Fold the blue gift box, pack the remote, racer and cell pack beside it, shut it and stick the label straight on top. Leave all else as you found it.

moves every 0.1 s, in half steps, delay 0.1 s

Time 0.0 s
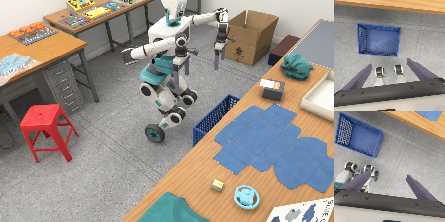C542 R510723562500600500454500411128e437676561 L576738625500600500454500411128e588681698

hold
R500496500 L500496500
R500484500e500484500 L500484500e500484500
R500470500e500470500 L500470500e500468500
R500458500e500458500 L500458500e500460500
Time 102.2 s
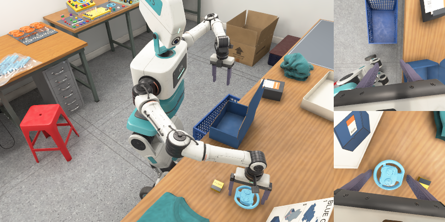C542 R573764391500600500406500533128e500682403 L569730561505600498584495445077e561666637

hold
R500500500500500500494
hold
R500500500500500500494
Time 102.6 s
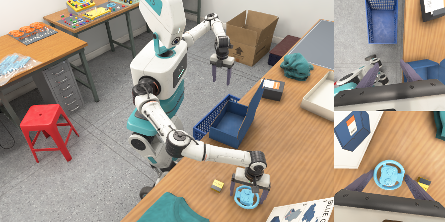C542 R573764391500600500406500533116e500682403 L569730561505600498584495445077e561666637

hold
R500500500500500500494
hold
R500500500500500500494
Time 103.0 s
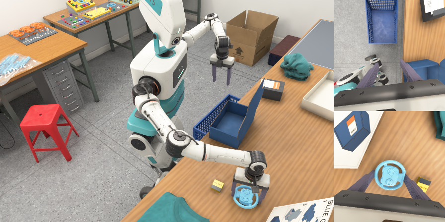C542 R573764391500600500406500533104e500682403 L569730561505600498584495445077e561666637

hold
R500500500500500500494
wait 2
R499464502
R492428508500498500500
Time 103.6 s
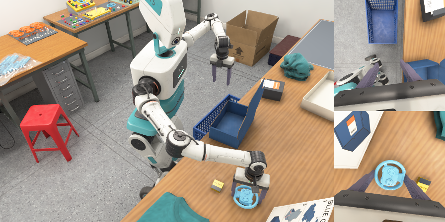C542 R573764391500600500406500533104e500682403 L569730561505600498584495445077e561666637

R477424529499492498500
R458442551499488498500
R446456567499484498500e437472476
R443462578499482498500
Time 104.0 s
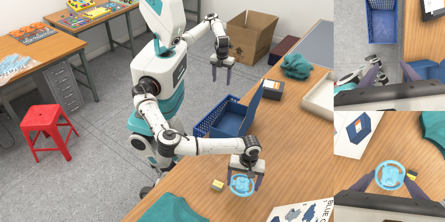C542 R567748399502600499404502527104e492676399 L569730561505600498584495445077e561666637

R445466586499482498500
R449472591500482500500
R456478595502482499500
R461482598502482499500
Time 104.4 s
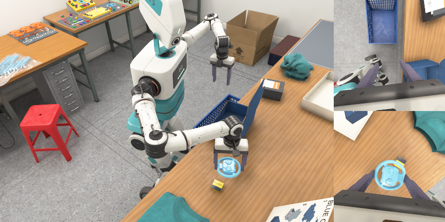C542 R556742415504600498401504515104e481672396 L569730561505600498584495445077e561666637

R466484601502484499500
R474486601502484501500
R486490599501484502500e546486514
R496492599501484502500e560486521
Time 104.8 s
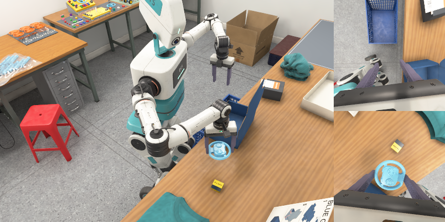C542 R548738440505600499400505501104e483671396 L569730561505600498584495445077e561666637

R510494597502486501500e570490528
R524496595502488501500e579490536
R538500593502490501500e589490550
R548502590501490504500
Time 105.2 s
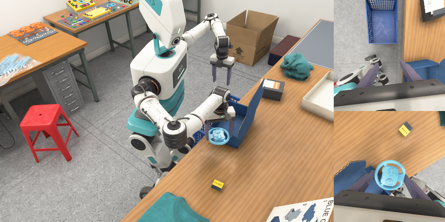C542 R550737458504600499400504492104e498668402 L569730561505600498584495445077e561666637

R556502588501492504500
R560502587501492502500
R556504582502492499500
R549504571502494499500
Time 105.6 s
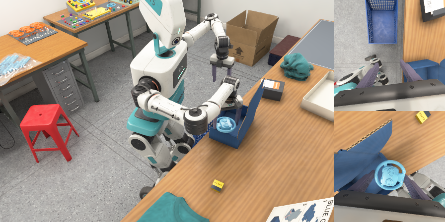C542 R562738478500600499401500485104e518667417 L569730561505600499584495445077e561666637

R534502547500496500500
R519502524500498500500
R507500509
hold
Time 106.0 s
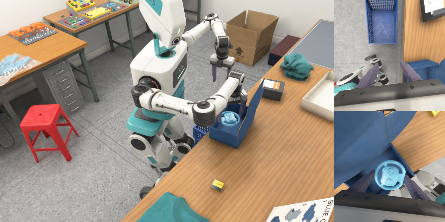C542 R570738489500600500402500482104e527668428 L569730561505600498584495445077e561666637

R500500500
hold
R500506500
R498530501500498500500
R496558501
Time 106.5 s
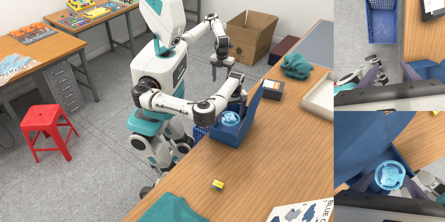C542 R570739489500600500402500482104e527668428 L569730561505600498584495445077e561666637

R496572501
R498570501
R500564500
R500554500
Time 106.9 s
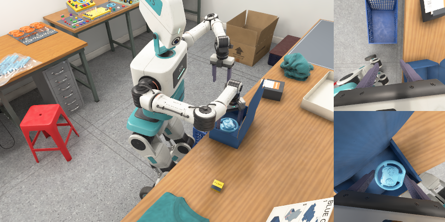C542 R569753490500600500402500481104e527676428 L569730561505600498584495445077e561666637

R500540500
R500528500
R500514500
hold
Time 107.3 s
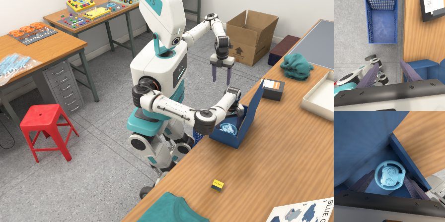C542 R569762490500600500402500481104e528681429 L569730561505600498584495445077e561666637

hold
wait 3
R498498501
hold
hold
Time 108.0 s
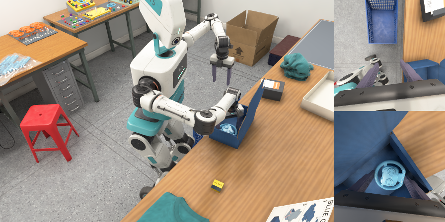C542 R569763490500600500402500481104e528681429 L569730561505600498584495445077e561666637

hold
R500500500500500500513
hold
hold
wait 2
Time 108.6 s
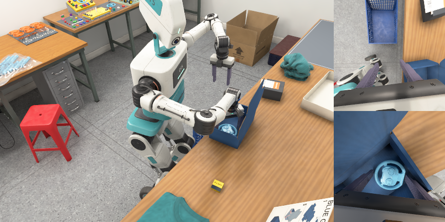C542 R569763490500600500402500481117e528681429 L569730561505600498584495445077e561666637

hold
R500470500 L477462508501500504500
R500440500 L455422517505500509500
R499418498e497452497 L446408521505500511500e498484499
R497414497500500500494 L450416520505500511500e491472505
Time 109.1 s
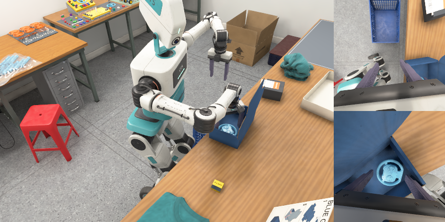C542 R569754490500600500402500481117e527677428 L563719564501600500584499445077e560663638

R482420486 L469450515
R459430474501500502500 L487482506
R441444458
R427454448501500502494
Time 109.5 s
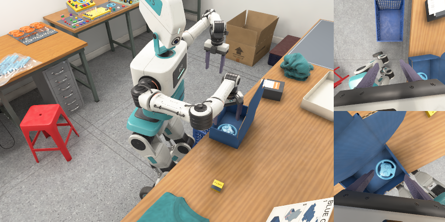C542 R563737485500600500402500481111e523668423 L557710566498600502584503445077e558659638

R422458443
R422460443499500502494
R422460445
R422460445501500502494
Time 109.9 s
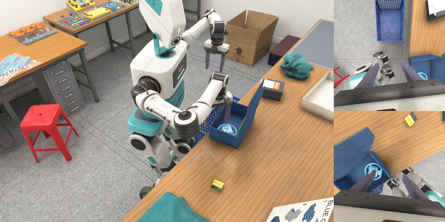C542 R546728473500600500402500481099e509663410 L557710566497600502584503445077e559659638

R422460443e413486456
R420460443499500504494e410486461
R420458445
R422460445499500502494
